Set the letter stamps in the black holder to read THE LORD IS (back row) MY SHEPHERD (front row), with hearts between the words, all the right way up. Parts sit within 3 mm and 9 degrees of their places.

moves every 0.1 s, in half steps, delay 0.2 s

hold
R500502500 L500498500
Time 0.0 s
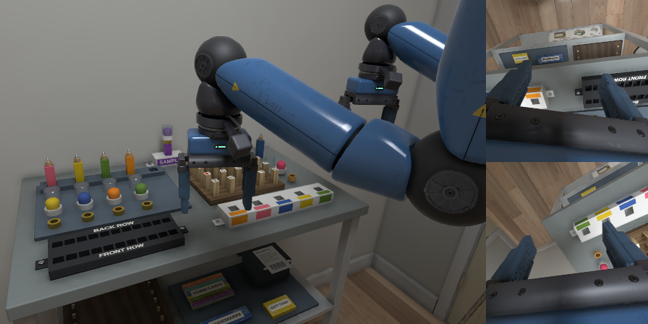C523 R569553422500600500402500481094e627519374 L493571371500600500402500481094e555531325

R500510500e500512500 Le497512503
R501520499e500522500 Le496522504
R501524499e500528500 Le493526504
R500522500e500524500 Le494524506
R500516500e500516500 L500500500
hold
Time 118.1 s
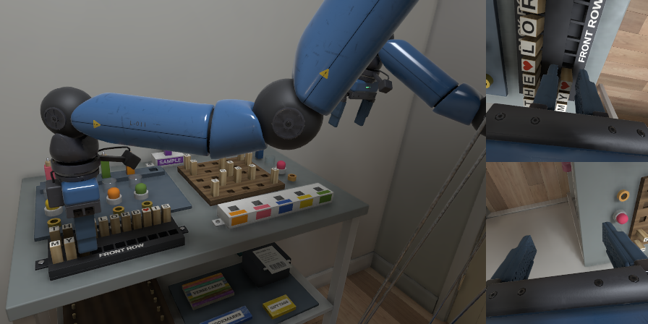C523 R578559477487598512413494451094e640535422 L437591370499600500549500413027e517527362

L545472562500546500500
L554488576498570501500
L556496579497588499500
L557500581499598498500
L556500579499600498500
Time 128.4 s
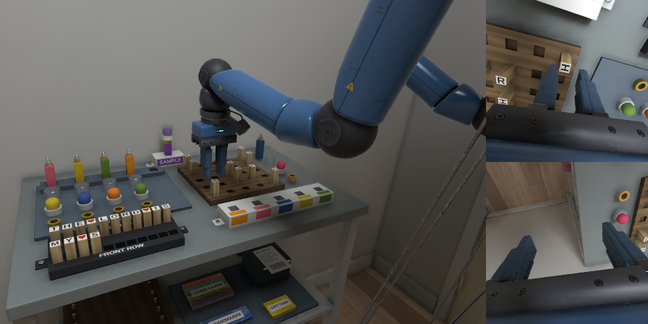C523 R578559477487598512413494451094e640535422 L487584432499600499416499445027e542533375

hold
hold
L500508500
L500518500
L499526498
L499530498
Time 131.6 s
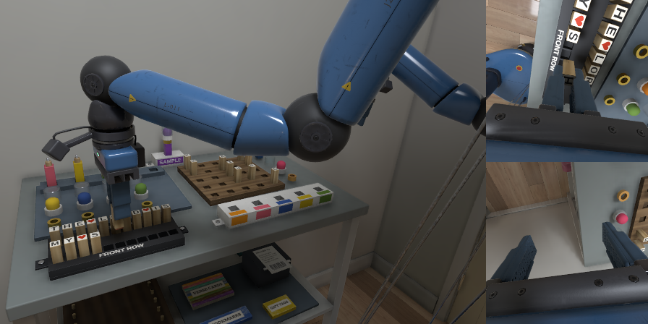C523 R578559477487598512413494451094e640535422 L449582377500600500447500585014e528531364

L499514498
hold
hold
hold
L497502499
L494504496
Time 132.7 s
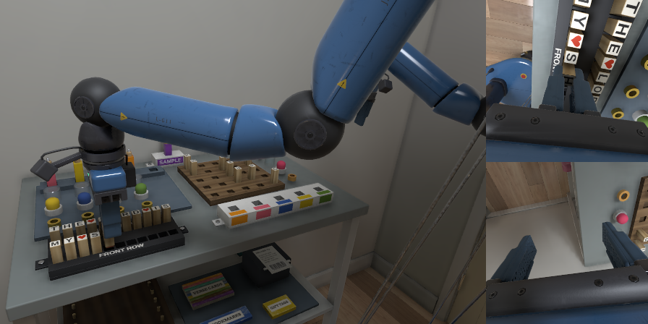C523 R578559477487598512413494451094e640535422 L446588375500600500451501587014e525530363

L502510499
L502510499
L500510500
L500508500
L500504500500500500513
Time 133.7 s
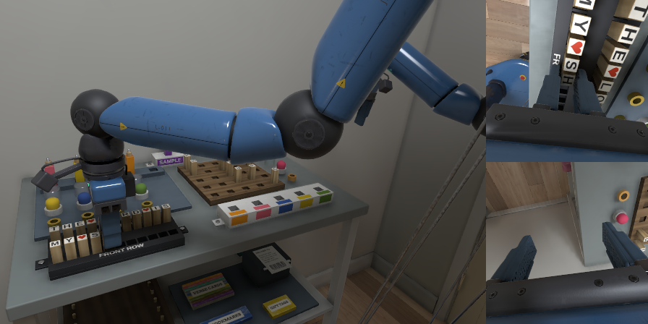C523 R578559477487598512413494451094e640535422 L446593375500600500451500587027e525530363

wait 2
L500488500
L502474504
L510458515
L521450532
L539462563
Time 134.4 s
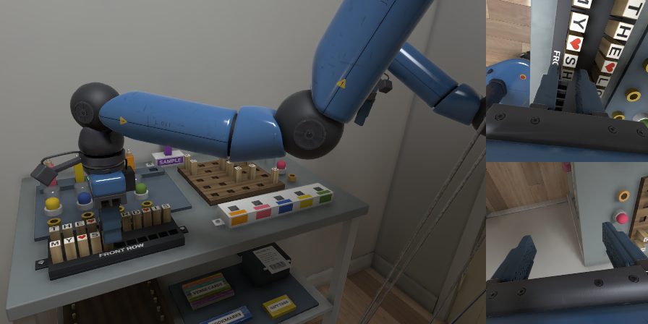C523 R578559477487598512413494451094e640535422 L447588376500600500451500587027e526530363

L553482592
L563494607
L565498611
L566500612502498499500
L566500612
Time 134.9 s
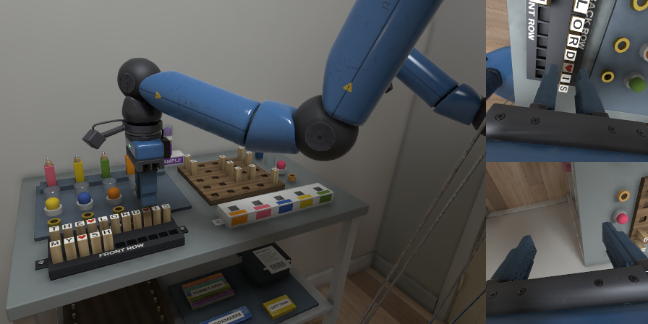C523 R578559477487598512413494451094e640535422 L461582400500600499451501587027e534532369

L565500611
L565500611
L566502612
L564500613
L564500613
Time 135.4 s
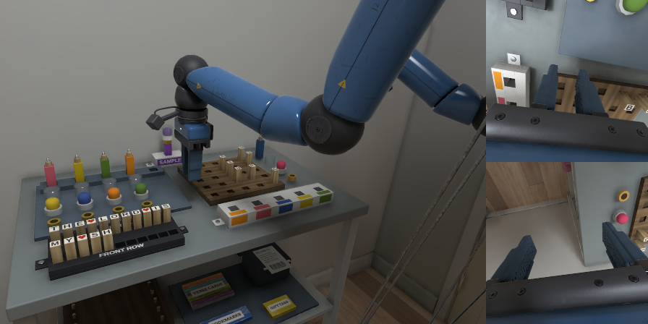C523 R578559477487598512413494451094e640535422 L479582431500600499451500587027e537532377

L564500613502498499500
L566500612
L563498612
L561500608
L558500601
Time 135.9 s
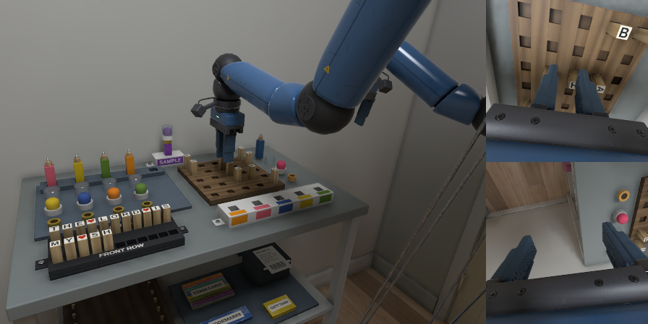C523 R578559477487598512413494451094e640535422 L495582458500600500450500587027e537528389

L549502585
L537506564
L522510540
L513510521500498500500
L504506507
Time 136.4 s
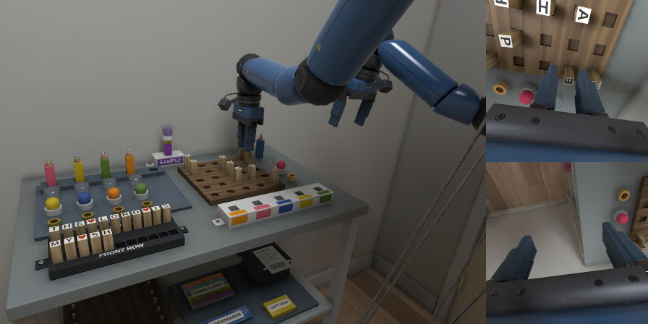C523 R578559477487598512413494451094e640535422 L508584482500600500450500587027e538519408

hold
hold
hold
L500508500
L500518500500498500500
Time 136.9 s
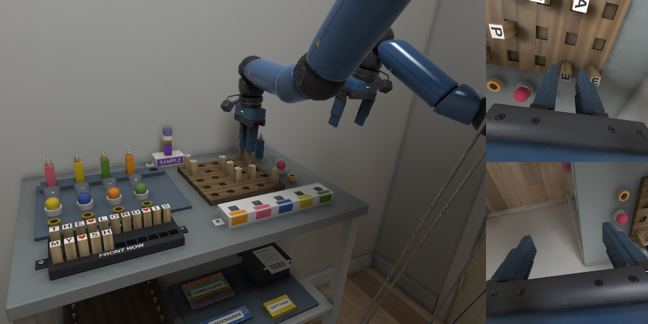C523 R578559477487598512413494451094e640535422 L509585483500600499449500586027e538518409

L500526500
L500530500
L500524500
L500514500503500501473
L501506497
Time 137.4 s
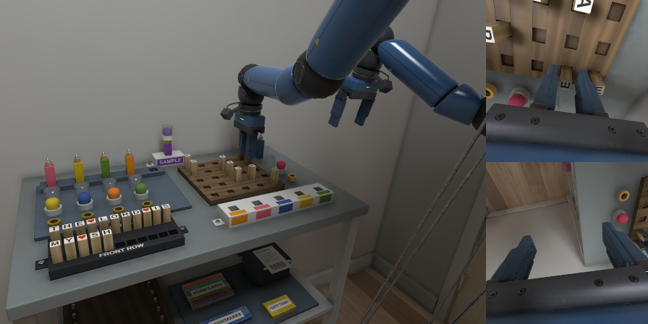C523 R578559477487598512413494451094e640535422 L509591483500600499448501586027e538517410

L501502497500500500500
hold
L500496500
L500488500
L499474498500498500500
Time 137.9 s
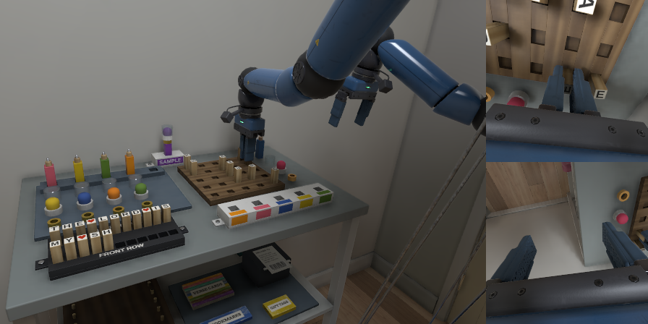C523 R578559477487598512413494451094e640535422 L509592483500600500448500586014e538517410

L496452493500490500500
L490434480500476500500
L474442444500454500500
L453462407499432498500
L442482386499414498500
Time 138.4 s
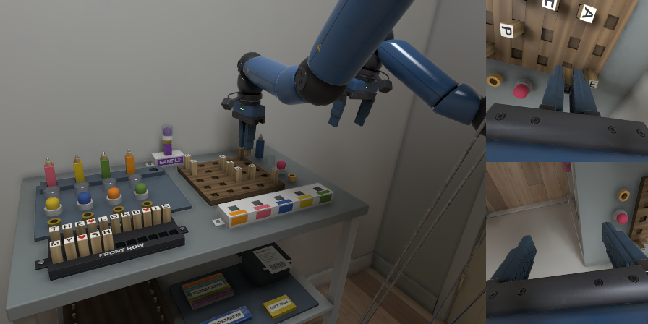C523 R578559477487598512413494451094e640535422 L507581480499600501437499578014e538520407

L439494379499404498500
L438500377497400499500
L439502379498400501500
L440502380498402501500
L440502380498402501500
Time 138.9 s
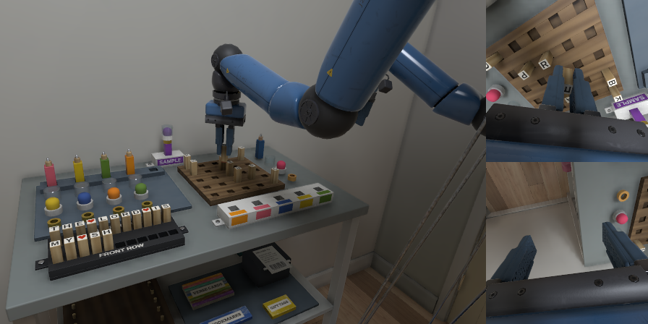C523 R578559477487598512413494451094e640535422 L491577449500600501400500505014e538529387

L439500383500400500500
L436500382500400500500
L437502384497402499500
L437502384497402499500
L435500385500400500500
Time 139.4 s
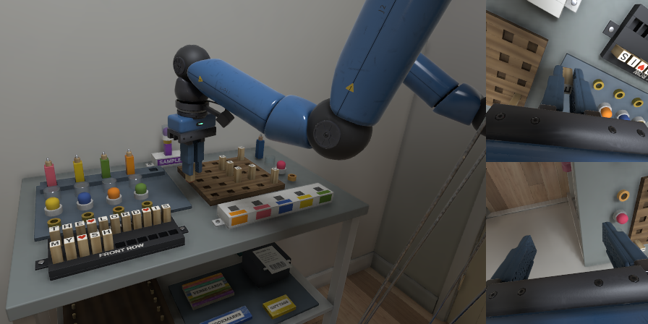C523 R578559477487598512413494451094e640535422 L473577413500600500444500417014e539533371

L433500386500402500500
L436506391498408501500
L441514400498416501500
L454532427498434501500
L471546456498456501500
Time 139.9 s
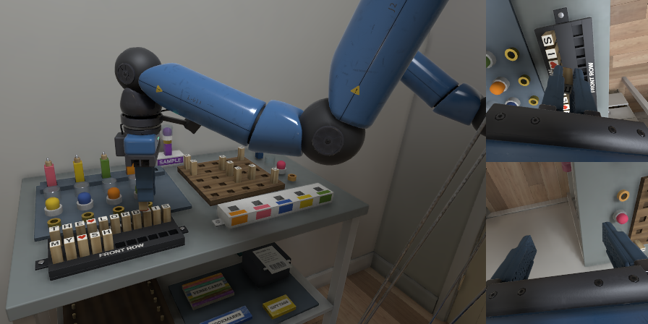C523 R578559477487598512413494451094e640535422 L457578386500600501521500402014e534533365

L486542480498476501500
L495528494
L499514498
hold
L500500500
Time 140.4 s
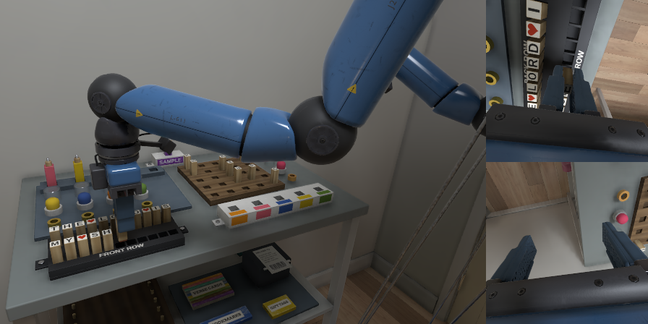C523 R578559477487598512413494451094e640535422 L452587378500600500548500412014e530532363

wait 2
L497502499
L494506496
L495508498
L497510499
L500510500
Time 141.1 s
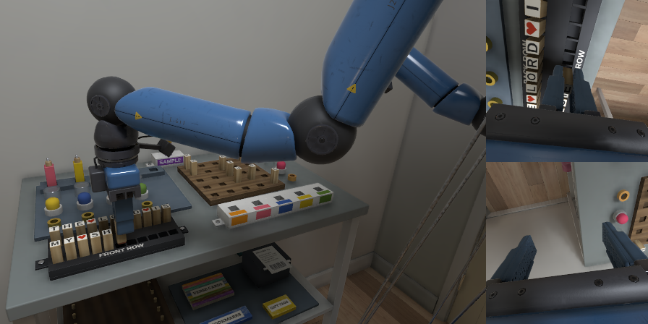C523 R578559477487598512413494451094e640535422 L451588377500600500548500412014e530532363

L502512499
L502512499
L500510500
L500508500
L500506500500498500513
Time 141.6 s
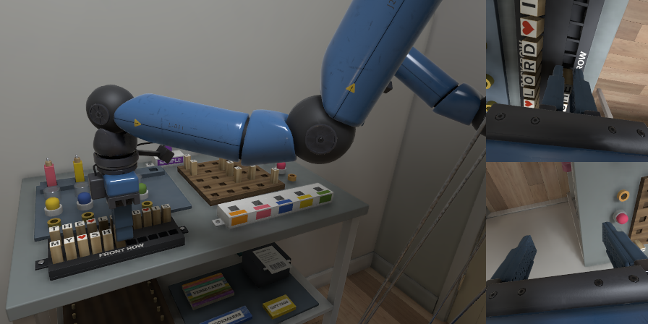C523 R578559477487598512413494451094e640535422 L451591377500600500548500412014e529532363

hold
L500500500
hold
hold
hold
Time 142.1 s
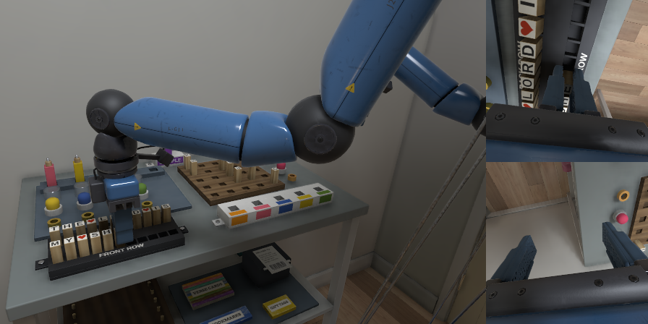C523 R578559477487598512413494451094e640535422 L451593377500600500549500413020e529532363

hold
hold
L500490500
L503478501
L510460511
L520450526
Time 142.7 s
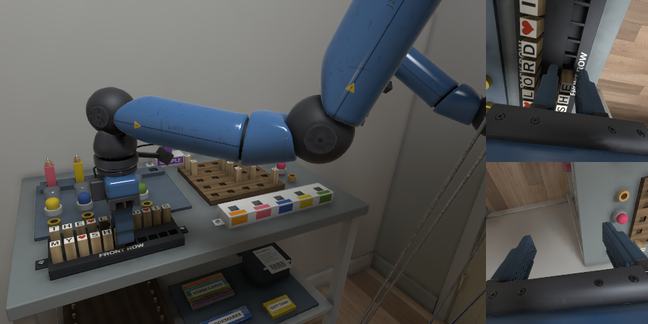C523 R578559477487598512413494451094e640535422 L451591377500600500549500413027e529532363

L540460554
L560478579500498500500
L571492592
L573498595502496499500
L573500595502496499500
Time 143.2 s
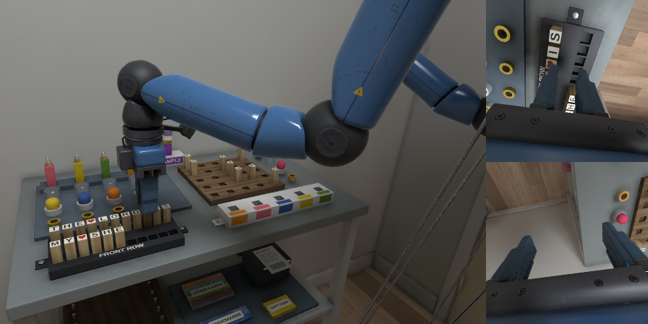C523 R578559477487598512413494451094e640535422 L461582391499600499550500413027e535533365

L573500595502496499500
L573500595502496499500
L573500595
L574500597500496500500
L574500597
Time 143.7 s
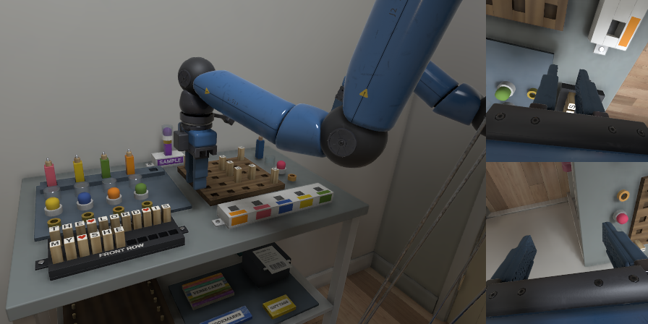C523 R578559477487598512413494451094e640535422 L483582420499600500553500415027e544535369

L574502597502496499500
L572500598502496499500
L570500595502496499500
L565502588502496499500
L555504573502496499500
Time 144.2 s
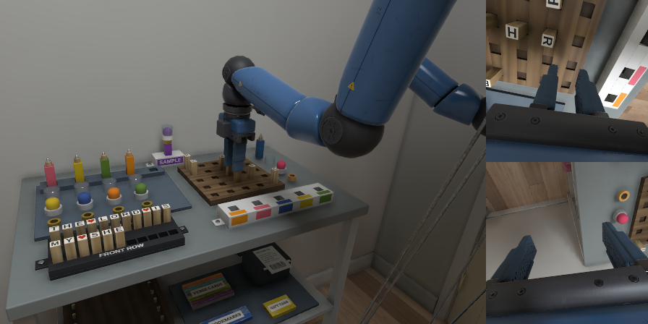C523 R578559477487598512413494451094e640535422 L501582443499600499555500417027e545534376

L542506557
L527510536502498499500
L513510518
L504506507
hold
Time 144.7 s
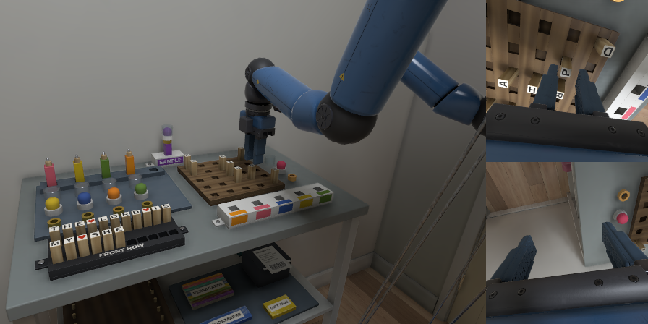C523 R578559477487598512413494451094e640535422 L513584459499600500558500418027e546531386

hold
hold
L502508499
L502518499
L500528500
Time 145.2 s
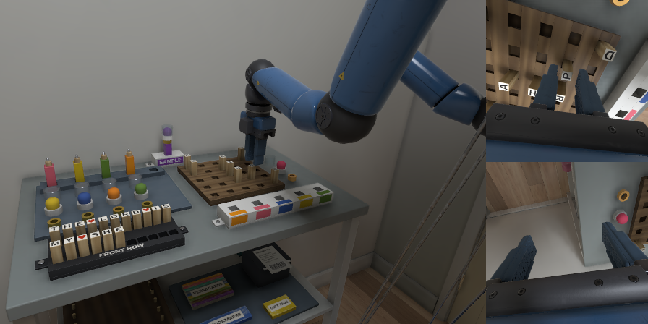C523 R578559477487598512413494451094e640535422 L513585459499600500558501418027e546531386

L500530500
L500524500
L500514500500500500473
L500506500
hold
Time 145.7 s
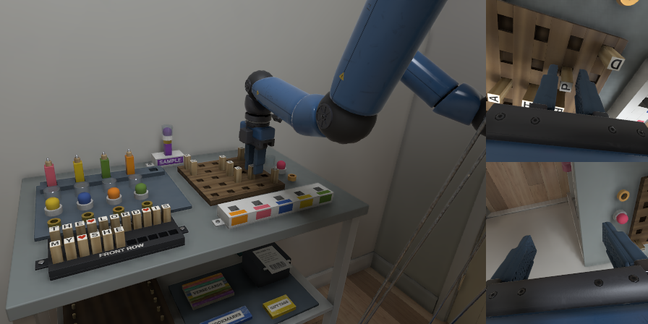C523 R578559477487598512413494451094e640535422 L513592459500600500558500418027e546531386

hold
hold
hold
L500498500
L500488500
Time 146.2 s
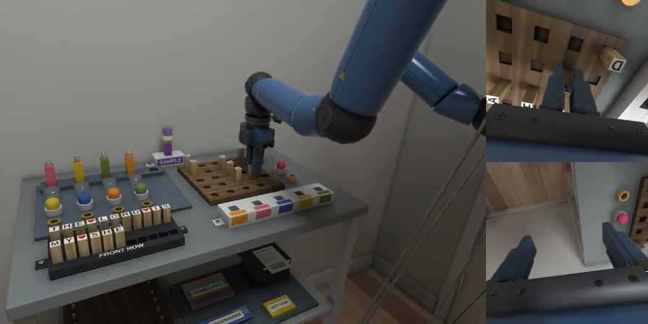C523 R578559477487598512413494451094e640535422 L513592459500600500558500418014e546531386

L500474500
L499450498
L495430489499502498500
L476426465
L455438438500502500500
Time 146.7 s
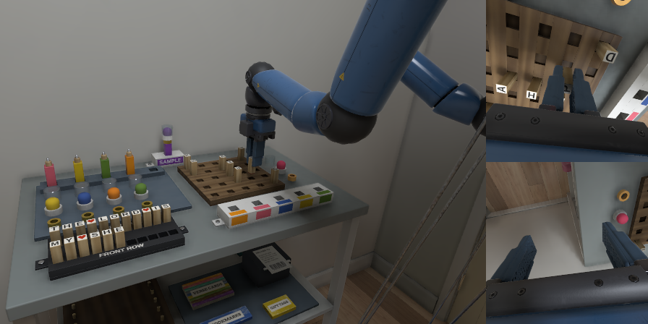C523 R578559477487598512413494451094e640535422 L513584459500600500558501418014e546531386

L438464413498504501500
L426488394498504501500
L421500388498504501500
L420502390498504501500
L420502390498504501500
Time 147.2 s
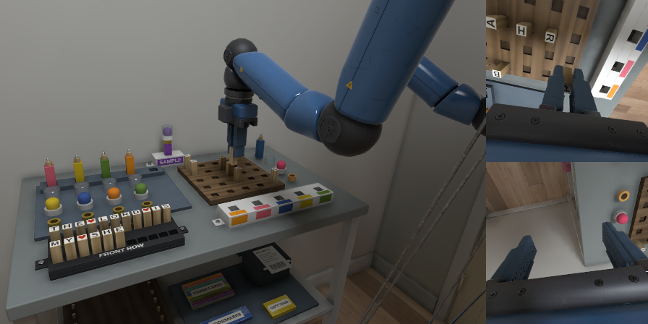C523 R578559477487598512413494451094e640535422 L496573435500600501555501416014e545534374

L422502389
L422500389498504501500
L422500389
L419502388498504501500
L420504390498504501500
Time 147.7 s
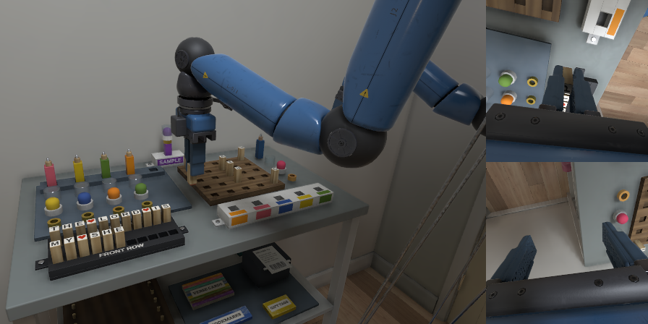C523 R578559477487598512413494451094e640535422 L475573405500600500552500414014e542534367

L426514398498504501500
L438530413
L459550445498502501500
L478562475
L491552491
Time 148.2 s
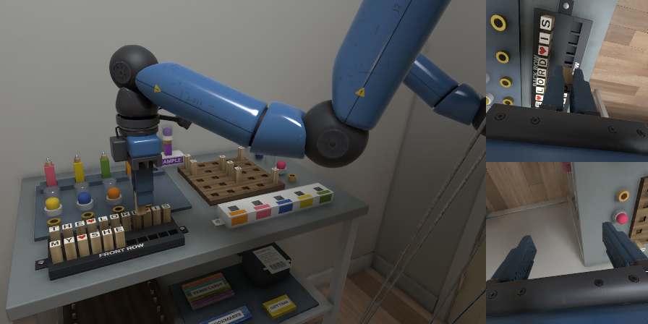C523 R578559477487598512413494451094e640535422 L457579381501600500549500413014e534533364

L496532497501500502500
L500514500
hold
hold
L500500500
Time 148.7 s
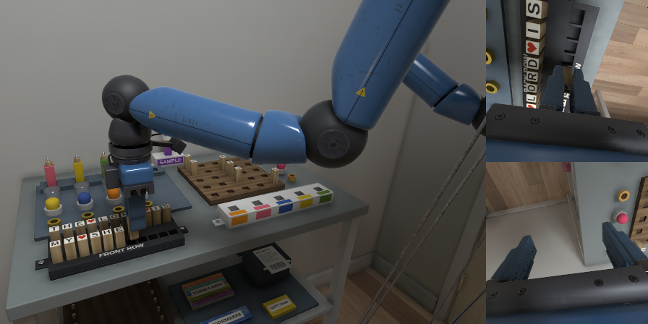C523 R578559477487598512413494451094e640535422 L456587380500600500549500413014e534533363

L497502499
L494506496
L494508496
L497510499
L500510500
L502510499
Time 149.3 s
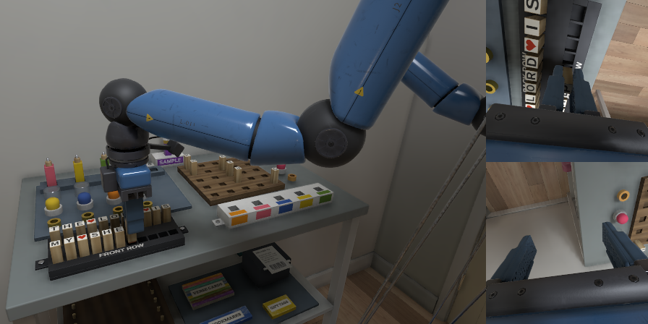C523 R578559477487598512413494451094e640535422 L455589380500600500549500413014e533533363

L502510499
L500510500
L500508500
L500506500500500500513
L500504500
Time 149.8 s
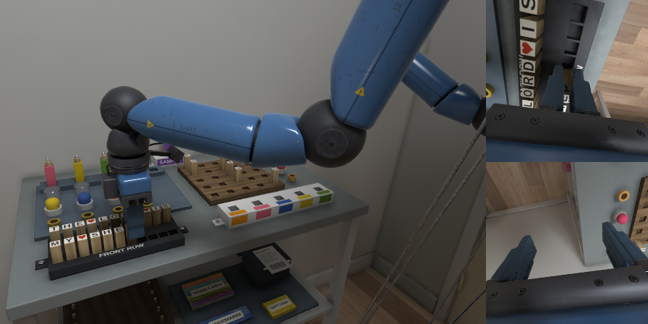C523 R578559477487598512413494451094e640535422 L455592380500600500549500413014e534533363

L500502500
hold
hold
hold
hold
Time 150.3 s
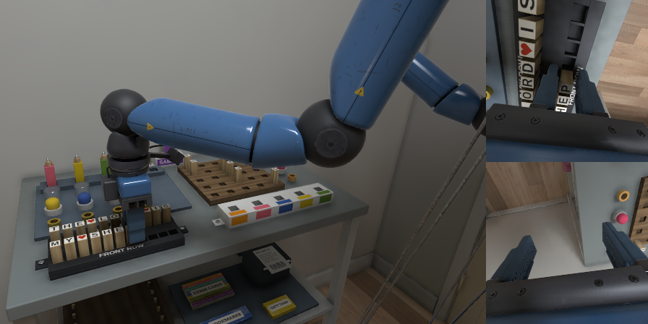C523 R578559477487598512413494451094e640535422 L455593380500600500549500413027e533533363

hold
L500488500
L502476504
L507460514500504500500
L515450530500508500500
L532460563500520500500
L547480593500532500500
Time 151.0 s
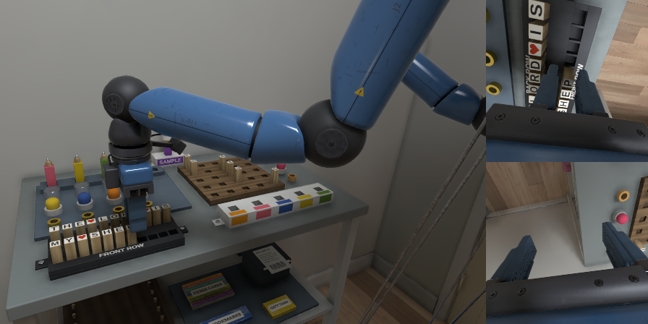C523 R578559477487598512413494451094e640535422 L456586382499600500547500412027e534533363

L554494607499546498500
L554498612499556498500
L554500612502560499500
L554500612502560499500
L554500612500560500500
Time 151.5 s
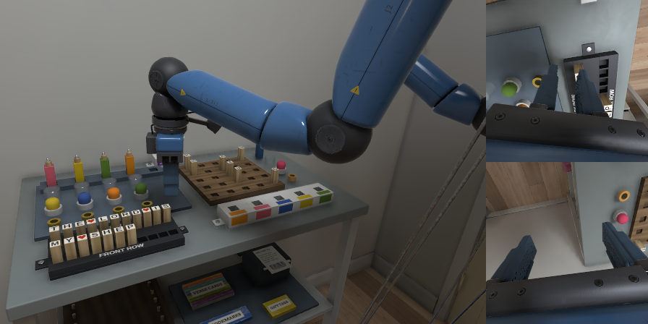C523 R578559477487598512413494451094e640535422 L469582408500600499509499400027e538533369

L555500613500560500500
L555500613502560499500
L555500613502560499500
L550500609502560499500
L549500601502560499500
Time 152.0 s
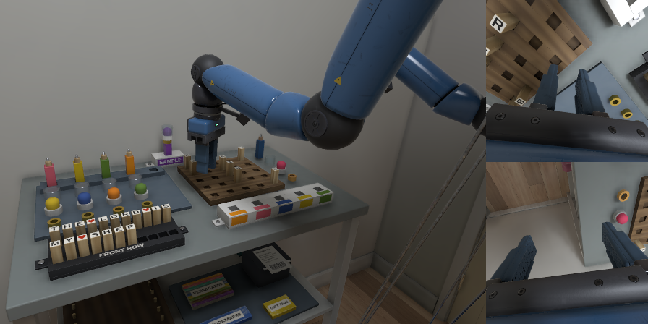C523 R578559477487598512413494451094e640535422 L484582439499600500454499411027e538532379

L540504583500554500500
L531506565500546500500
L519508542502532499500
L510510520502518499500
L504508507502508499500
